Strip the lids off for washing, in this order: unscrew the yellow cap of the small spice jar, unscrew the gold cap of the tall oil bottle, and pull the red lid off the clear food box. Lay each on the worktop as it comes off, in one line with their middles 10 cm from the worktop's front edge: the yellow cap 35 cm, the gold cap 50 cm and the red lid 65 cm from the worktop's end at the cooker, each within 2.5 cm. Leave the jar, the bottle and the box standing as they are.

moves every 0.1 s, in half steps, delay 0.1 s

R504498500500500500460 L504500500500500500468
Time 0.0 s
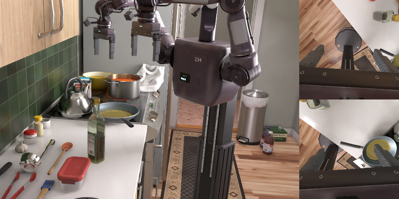C517 R452573638500600500434500575110e499507698 L499558560500600500434500575110e577500572

R498504504497498503460 L504506502502504501500
R491514509490494507460e504512528 L499514506507508503500
R476532518479486512461e503538565 L493530515514518509500
R462550531467480518500e494576603 L489548524520530514500
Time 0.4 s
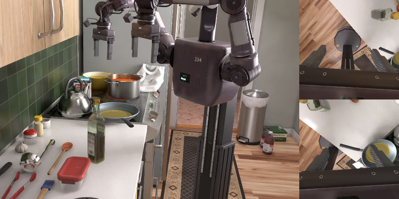C517 R450575640497600495431502573084e500509702 L498560561499600504438496578094e578500569

R454558534463478523500e503592609 L487552529524536515500
R454558532466480526500e511596595 L485550528521534516500
R456558528468486527500e515600582 L487548523518532519500
R454558523470494526500 L492542516515528520500
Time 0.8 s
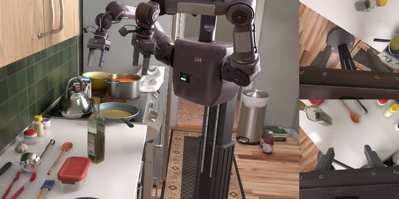C517 R439588647484593467420507560067e501527725 L494572567490597521461477589078e581508548

R456558519473504525500 L495534511513526519500
R452564518473514525500 L496534509510524520500
R442572520472520527500 L496534509507524523500
R435574521477520522500 L492536512508526526500
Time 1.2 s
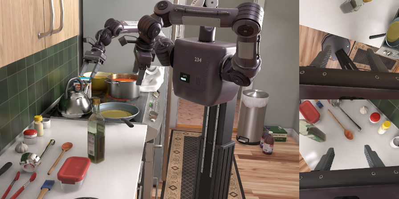C517 R428602651466579449422506562067e507544736 L492580570481593532484465592078e584517535

R429570520486516516500 L488540516510528527500
R421566514499508506500 L485548522512528527500
R413560506513502495500 L484554526516530527500e500548462
R411554503520498490500 L482554529518530528500e495550467
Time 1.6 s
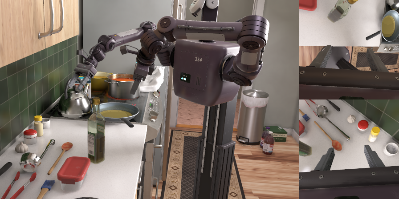C517 R411618653455572447427504568067e503550737 L489590574471585544512458590078e586526525

R411552501522496486500 L481554531517530530500e490556469
R415550503522494486500 L485554533519528531500e484560473
R417548504520494485500 L487552534520526529500
R425548505520496485500 L488548530518524528500
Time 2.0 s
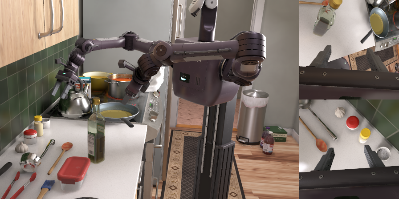C517 R391629653465584458424501565067e480564726 L484602581466570562541452577078e585538519

R435548503519496487500e416570391 L487546527514522526500
R443538500517494488500e433524392 L490540522513518524500
R458520500512496492500 L497528516510514518500
R477510503510498498500 L500514509506508511500
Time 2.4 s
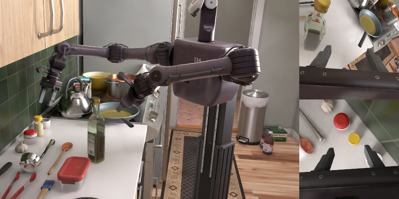C517 R375639653476591467421501561067e462579705 L480612587465557575561454564078e580549515

L504504506
L505500504502500501500
R505498504500502500500
hold
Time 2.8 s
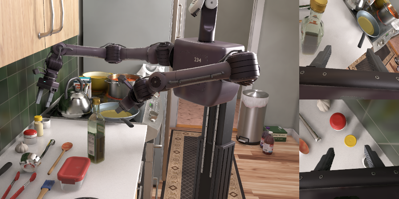C517 R373640653476592470421500561067e459579699 L480613588464554577565455562078e579552515

hold
R503498497 L503500497
hold
R507494499 L509498500
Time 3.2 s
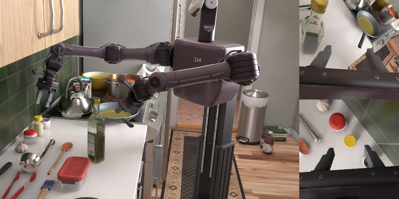C517 R373641653477593470421500562067e459579698 L480614588464554577564455562078e579552515

R509494500 L509496500
hold
hold
R504498500
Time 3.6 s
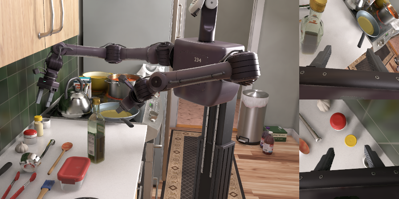C517 R374640653476592470421500561067e459579699 L481613588464554576564455562078e580552515

hold
R504500500
R503506499
R500520496
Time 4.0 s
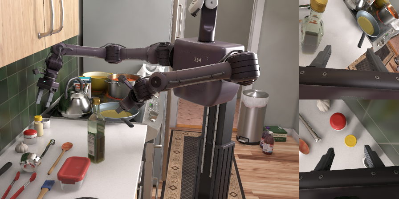C517 R373641653476592470421500562067e459579699 L481613588464554577564455562078e580552515

R496538489
R491550485
R491554485
R492548488
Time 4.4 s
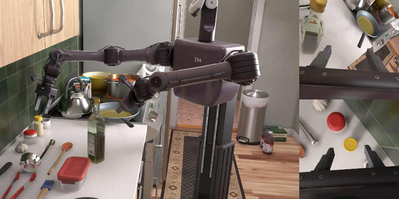C517 R371650650477592470421500561067e458581695 L481613588464554576564455562078e580552515

R497532492
R502516496
hold
R506498501500500500500
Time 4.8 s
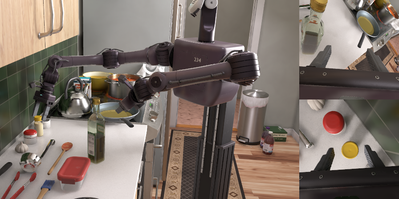C517 R370657649477592470421500561067e457584690 L481613588464554577564455562078e580552515

hold
hold
R505498498500500500460
R505498498500500500460
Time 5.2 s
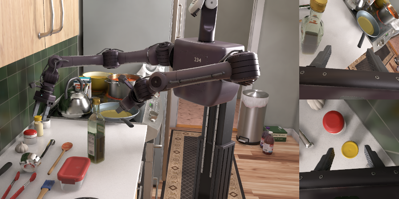C517 R370657649477593470421500561067e457584690 L481613588464554576564455562078e580552515

R504496500500500500460
hold
R506496501500500500460
R507498499500500500460
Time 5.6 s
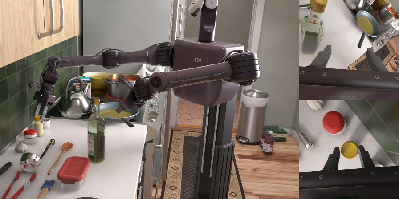C517 R370657649477593470421500561039e457584689 L481613588464554577564455562078e580552515

hold
hold
hold
hold
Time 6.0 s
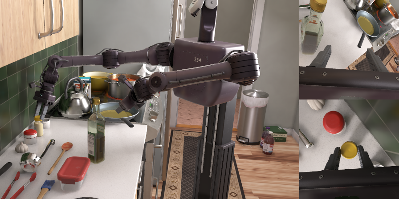C517 R370657649477593470421500561038e457584690 L481613588464554577564455562078e580552515

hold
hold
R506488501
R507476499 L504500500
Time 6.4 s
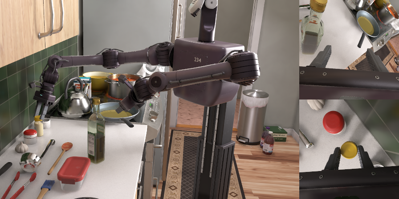C517 R370657649477593470421500561038e457584690 L481613588464554577564455562078e580552515

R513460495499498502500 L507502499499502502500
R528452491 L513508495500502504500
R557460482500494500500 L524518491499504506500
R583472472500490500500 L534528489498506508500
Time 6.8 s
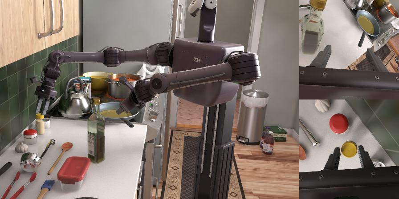C517 R373649647477592470420500560040e458582694 L482615587464553577566456561078e581553514

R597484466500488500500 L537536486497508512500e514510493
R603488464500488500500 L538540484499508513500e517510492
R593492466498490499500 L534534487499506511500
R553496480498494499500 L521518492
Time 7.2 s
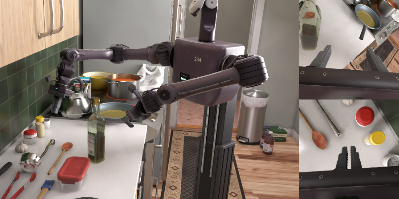C517 R394645640479593468415499553000e465581708 L490623584464551578573463558078e585555513

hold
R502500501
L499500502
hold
